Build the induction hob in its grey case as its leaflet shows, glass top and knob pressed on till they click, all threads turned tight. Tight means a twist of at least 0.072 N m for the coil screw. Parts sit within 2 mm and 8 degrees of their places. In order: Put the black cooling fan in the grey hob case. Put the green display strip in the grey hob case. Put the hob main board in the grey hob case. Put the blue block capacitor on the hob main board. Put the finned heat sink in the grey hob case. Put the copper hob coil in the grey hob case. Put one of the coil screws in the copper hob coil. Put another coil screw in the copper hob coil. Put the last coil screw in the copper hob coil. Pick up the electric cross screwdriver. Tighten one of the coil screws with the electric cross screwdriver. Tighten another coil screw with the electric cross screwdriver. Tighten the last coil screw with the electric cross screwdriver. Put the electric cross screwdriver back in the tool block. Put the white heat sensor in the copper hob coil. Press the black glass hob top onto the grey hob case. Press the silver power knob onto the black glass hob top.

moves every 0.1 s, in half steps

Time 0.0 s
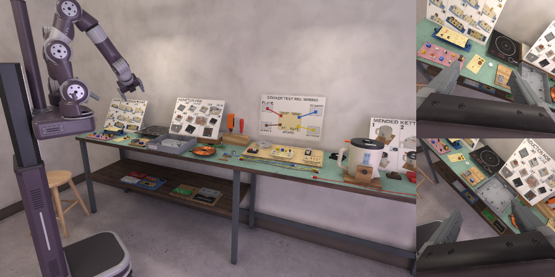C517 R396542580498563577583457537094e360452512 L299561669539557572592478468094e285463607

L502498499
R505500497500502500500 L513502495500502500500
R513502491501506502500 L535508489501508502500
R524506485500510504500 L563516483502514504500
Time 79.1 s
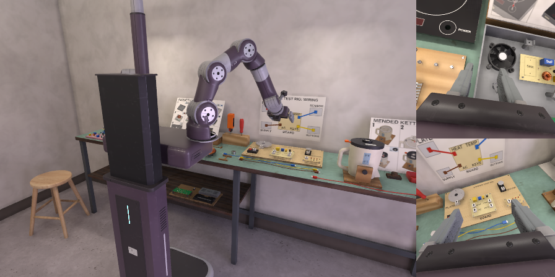C517 R597575569548553570583500443094e531490510 L402624678530576557589499454048e392531597

L385500503
L385500503
L387500504
L392500504
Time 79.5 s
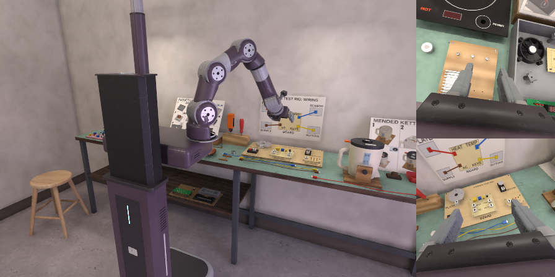C517 R597575569548553570582500443094e531490510 L379625680530576557589499454048e378535598

L401500504
L422498502
L451498501
L478498500
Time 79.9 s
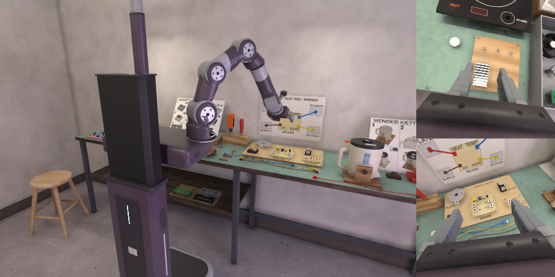C517 R597575569548553570582500443094e531490510 L362625681531576557589499454048e369540598

hold
hold
hold
L501496497
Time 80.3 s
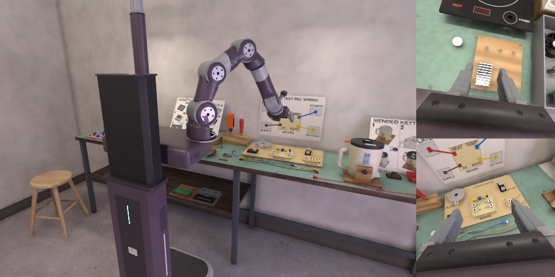C517 R597575569548553570582500443094e531490510 L361625681530576557589499454048e369540598

hold
L503510501
L506528503
L506542503
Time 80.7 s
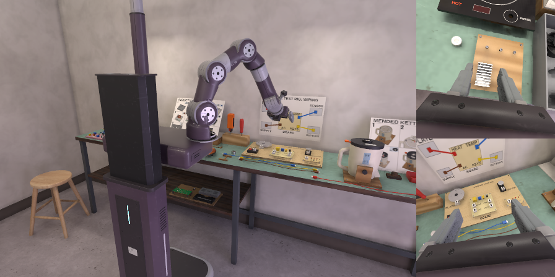C517 R597575569548553570582500443094e531490510 L362628682530576557589499454048e369543598

L505548502
L503544501
L500534500501500502500
L501520497
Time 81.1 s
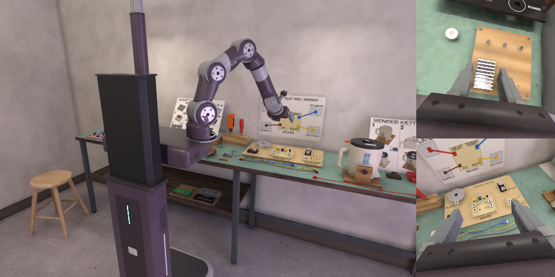C517 R597575569548553570582500443094e531490510 L362637682530576557589499454048e369552599

hold
hold
hold
hold
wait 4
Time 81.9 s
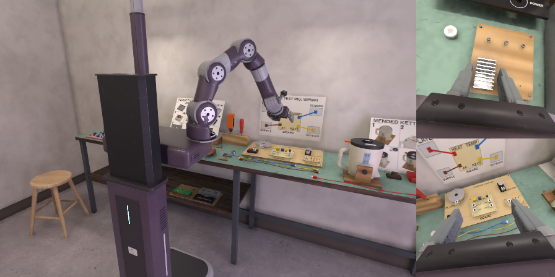C517 R597575569548553570582500443094e531490510 L362639682530576557589500454048e369552599

L501496497500500500460
L501496497500500500460
L502498499500500500490
L502498499500500500490
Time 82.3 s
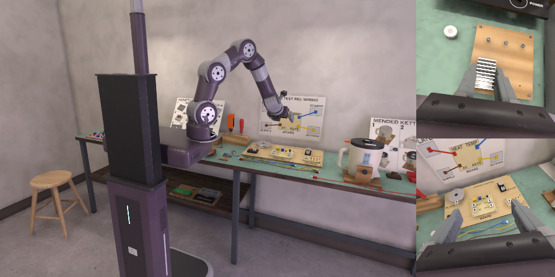C517 R597575569548553570582500443094e531490510 L363638682530576557589500454035e369552599

L501498497500500500490
hold
hold
hold
hold
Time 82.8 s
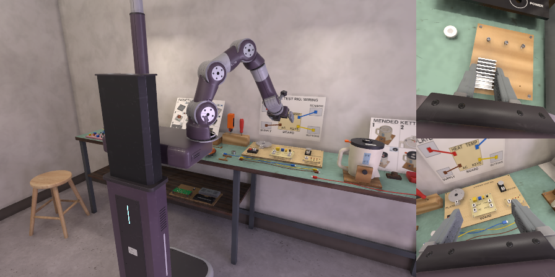C517 R597575569548553570582500443094e531490510 L363639682530576557589500454035e369552599

L501476497
L503452496
L505424497
L512410498
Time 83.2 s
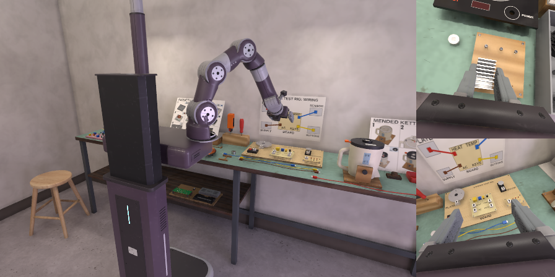C517 R597575569548553570582500443094e531490510 L363628682529576558589500455035e370544599

L538416496
L571436493
L594464490
L605490490
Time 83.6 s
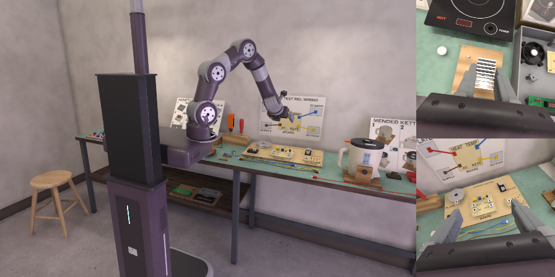C517 R597575569548553570582500443094e531490510 L378617680529576557589500455035e377529597

L609504489
L607508490
L607506490
L606506488
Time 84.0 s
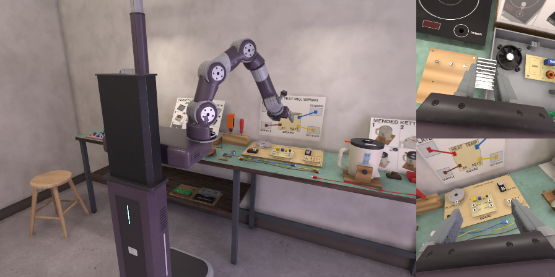C517 R597575569548553570582500443094e531490510 L401619678529577557589500455035e390526597

L606506488
L607506490
L607508490
L606508488
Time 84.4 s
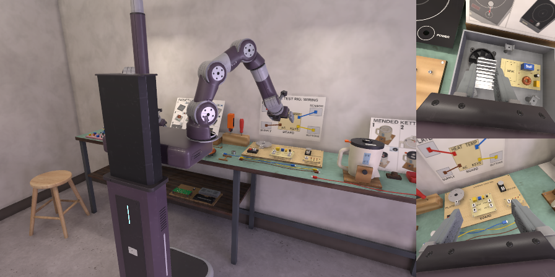C517 R597575569548553570582500443094e531490510 L423622676529577557589500455035e403527595

L600506489
L591506489
L572504492
L549502495
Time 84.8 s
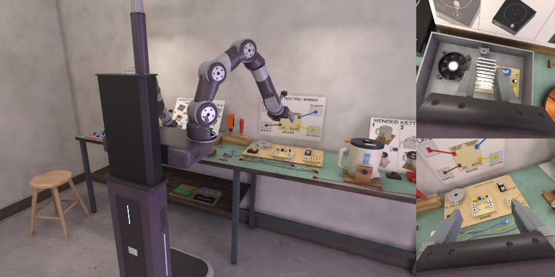C517 R597575569548553570582500443094e531490510 L440623674529577557589500455035e414529593

L524500494
hold
hold
hold
hold
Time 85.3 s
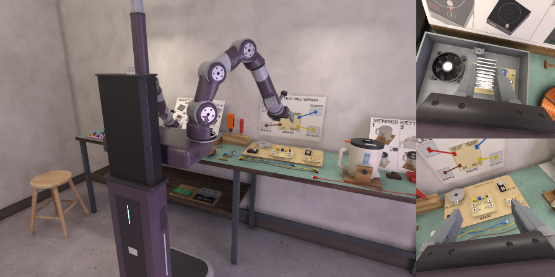C517 R597575569548553570582500443094e531490510 L442623674529577557589500455035e415529593

hold
L497498499
hold
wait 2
L498514501502498499500
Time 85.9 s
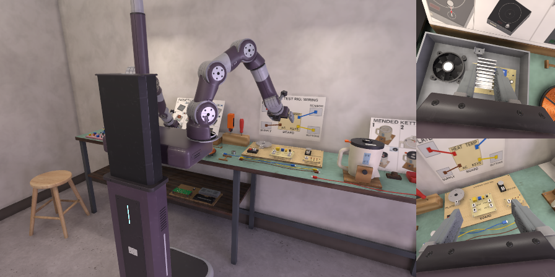C517 R597575569548553570582500443094e531490510 L442623674529577557589500455035e415529593

L498530501
L499544498
L499544498
L499540498500500500500
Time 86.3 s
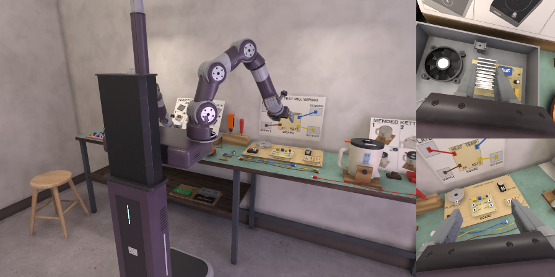C517 R597575569548553570582500443094e531490510 L442633674529576557589500455035e415537593

L499530498
L499516498
hold
hold
hold
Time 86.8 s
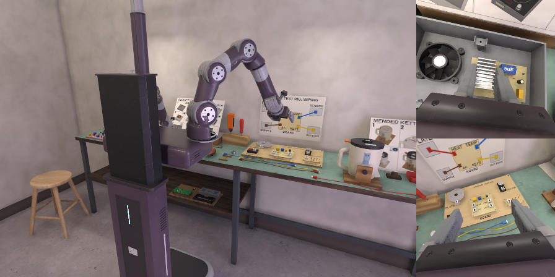C517 R597575569548553570582500443094e531490510 L442636674529577557589500455035e415542593

hold
L499500498
hold
L500504496
L500506496
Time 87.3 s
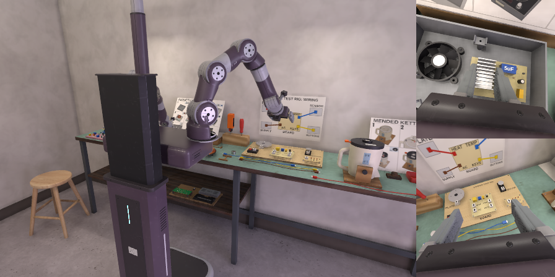C517 R597575569548553570582500443094e531490510 L442637674529577557589500455035e415542593

L499508498
L498506501
L497506499
L499504498
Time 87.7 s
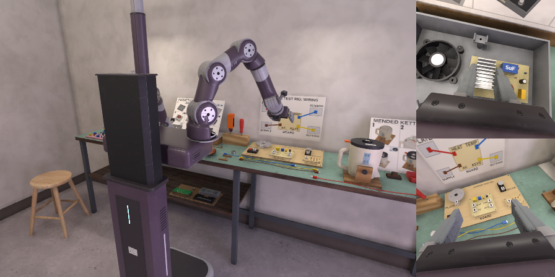C517 R597575569548553570582500443094e531490510 L442638674529576558589500455035e415544594

L499504498
L499498498
hold
hold
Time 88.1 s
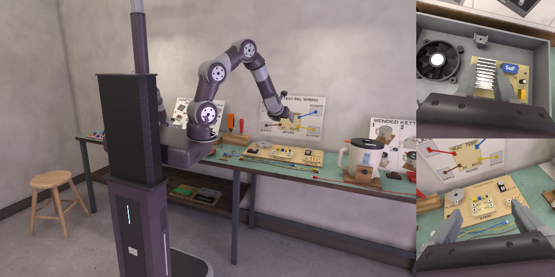C517 R597575569548553570582500443094e531490510 L442638674529577557589500455035e415544594

hold
hold
hold
L499498498500500500510
L499498498500500500507
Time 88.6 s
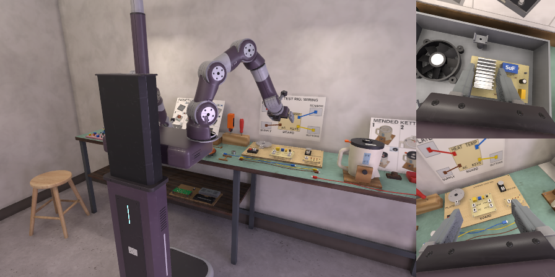C517 R597575569548553570582500443094e531490510 L442638674529577557589500455043e416544594

hold
hold
R497498499500500500460 L499496498
R493504499497502504460 L499478498
R487514500495506507460 L503456496500502500500
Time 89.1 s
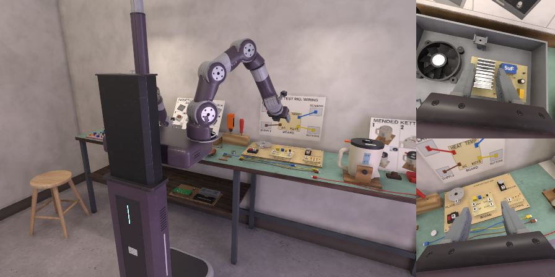C517 R596576569548555569582501443054e531489510 L442635674529577557589500455042e416542593

R479524502492510511460 L521436489500506500500
R470532502489512513460 L547430478498514501460
R466536504486514516479 L575450466498520501460
R463542506485516519500 L597480457498526501473
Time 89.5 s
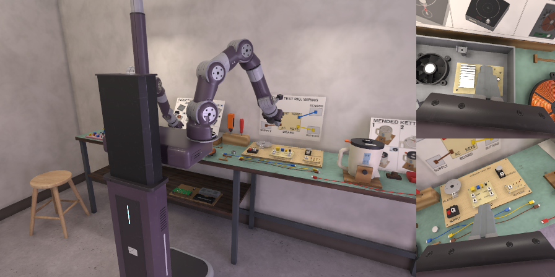C517 R590583570547565559576504435000e528490513 L454624669534577554584500446000e419530592

R461544507483518520500 L608500451497530504500
R461542507482518518500 L608504451497530504500
R463538506486514516500 L594504456498526501500
R466532504490512512500 L577504462497522499500
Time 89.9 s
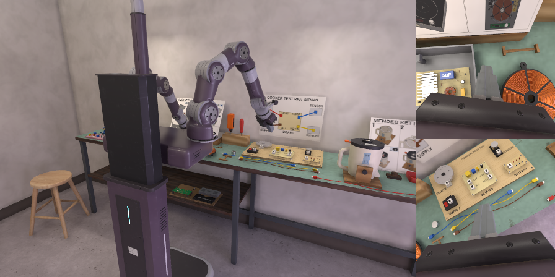C517 R583592572545577546567505426000e525491519 L475625659542578545572501431000e429529590

R468530503492512511500 L568502467498520501500
R469528505491512509500 L562504468498518501500
R468530503491514509500 L561502471498516501500
R462532501492516506500 L559500470498516501500
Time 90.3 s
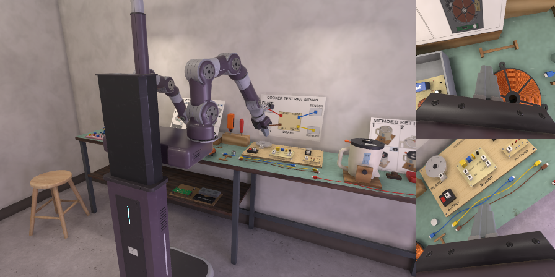C517 R577599573543582537560505420000e516502516 L488626653546580538563501422000e436529590

R463536503492516506500 L561502471500518500500
R456548507492520506500 L578504464498522501500
R447560511494524505500e479548520 L597506457498526501500
R441562512495526503500e483536533 L605504450498530501500
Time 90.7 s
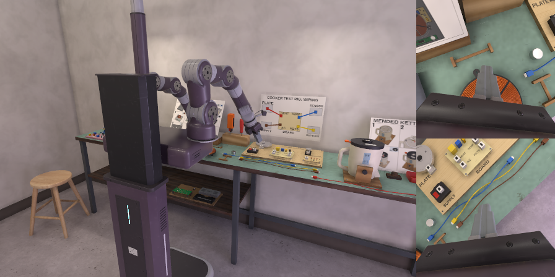C517 R567610575545585526546503411000e510515516 L506628645551581529549501413000e445530590

R441562512496528502500e489528544 L607504449498530501500e532508497
R441562512499530498500e485532546 L604504448498530501500e560522494
R441562512500528496500 L603504451499528503500e557528493
R447554511501524493500e478540541 L601504452498528501500
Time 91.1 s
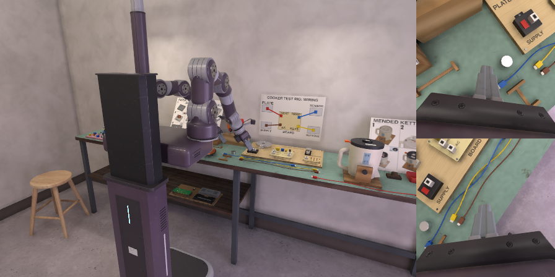C517 R555623578551585515528500404000e506522525 L527629634554582517530500404000e457534589

R454546508501522493500e482534543 L592504455498526501500
R465530507502516495500e488520538 L570498466498520501500
R475524504503512496500e493514531 L546500476500512500500
R488510502 L524498490499506498500
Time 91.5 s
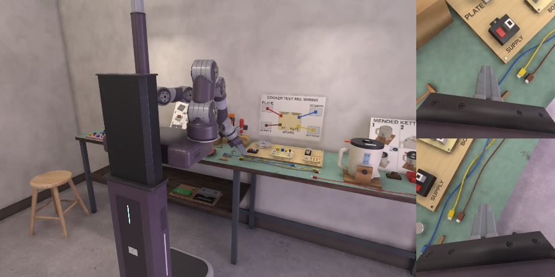C517 R549629580556582509517500401000e503527533 L541630627555583509517499401000e464542585

hold
R497498499
L497496499502500499500
hold
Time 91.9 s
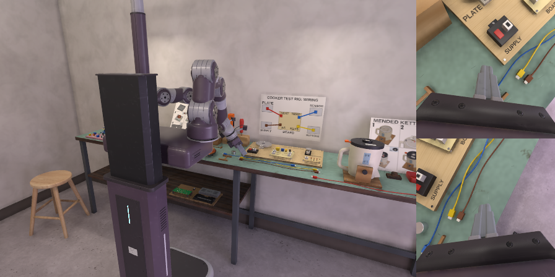C517 R549629580556582510517500401000e503527533 L541630627556583509517499401000e464543585

hold
B500501500
B500508500
B500520500
